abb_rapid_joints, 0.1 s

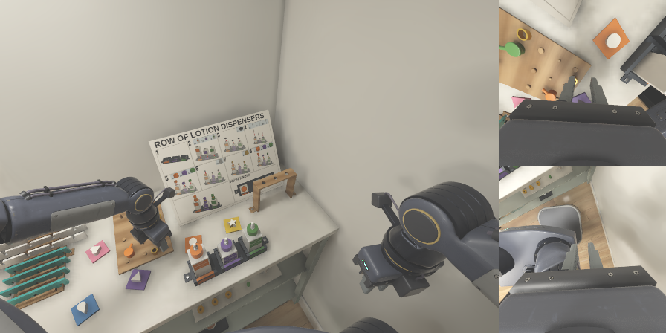R joints -14 -37 -3 132 -21 89 14, 169 -270 240, 0 0 -100, 0 -100 0, 20. L joints 25 37 39 110 -52 57 -1, 428 189 62, 0 0 -100, -72 -69 0, 29. Torso joints 530. Base. Camera 52 -14 698, 71 -13 -69, -17 -98 0
T_ROB_R: MoveAbsJ [-14.4,-36.6,-2.9,131.9,-21.3,89.2,13.6], vmax, fine, tool0;
T_ROB_R: g_MoveTo 19.9;
T_ROB_L: MoveAbsJ [25.0,36.8,38.6,110.3,-52.5,56.9,-1.0], vmax, fine, tool0;
T_ROB_L: g_MoveTo 29.3;
Set_torso [529.6];
Set_base [0.0,0.0,0.0];

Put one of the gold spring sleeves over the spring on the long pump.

T_ROB_L: MoveAbsJ [28.5,37.0,37.7,110.3,-54.0,55.2,-6.7], vmax, fine, tool0;
Set_base [0.1,-0.1,0.0];
